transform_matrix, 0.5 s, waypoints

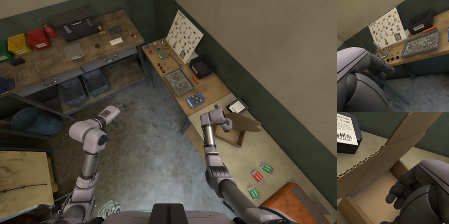R 427 -386 129, 0 0 -100, -18 -98 0, 28, tips 15 25 125, 22 68 125, 5 68 125, -13 69 122, -33 70 109. L 429 271 309, 19 -8 -98, -89 41 -20, 96, tips 15 12 123, 26 -105 124, 5 -106 125, -16 -106 122, -40 -102 103. Base. Head 0 69. Camera 216 0 932, 36 0 -93, 0 -100 0
right matrix: 0.983 -0.181 0.001 0.427 -0.181 -0.983 0.004 -0.386 0.000 -0.004 -1.000 0.129; gripper: 0.028; thumb: 0.015 0.025 0.125; index: 0.022 0.068 0.125; middle: 0.005 0.068 0.125; ring: -0.013 0.069 0.122; little: -0.033 0.070 0.109
left matrix: -0.419 -0.889 0.187 0.429 -0.908 0.410 -0.083 0.271 -0.003 -0.204 -0.979 0.309; gripper: 0.096; thumb: 0.015 0.012 0.123; index: 0.026 -0.105 0.124; middle: 0.005 -0.106 0.125; ring: -0.016 -0.106 0.122; little: -0.040 -0.102 0.103
base: 0.000 0.000 0.000
head: 0.001 1.200

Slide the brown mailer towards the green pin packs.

right matrix: 0.943 -0.332 0.001 0.435 -0.332 -0.943 -0.002 -0.388 0.002 0.002 -1.000 0.118; gripper: 0.027; index: 0.023 0.068 0.125; little: -0.033 0.069 0.109
left matrix: -0.419 -0.889 0.186 0.429 -0.908 0.411 -0.084 0.272 -0.002 -0.204 -0.979 0.310
head: -0.002 1.200
